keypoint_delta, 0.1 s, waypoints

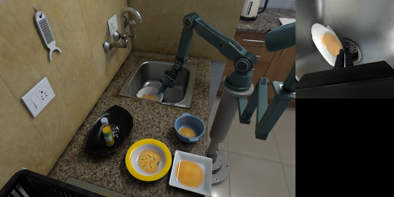R 66 871 992, -55 79 -27, 71 61 35, 5. Camera 1589, -2 68 73, 100 2 0

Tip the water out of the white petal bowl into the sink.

R502449500521520518515510516
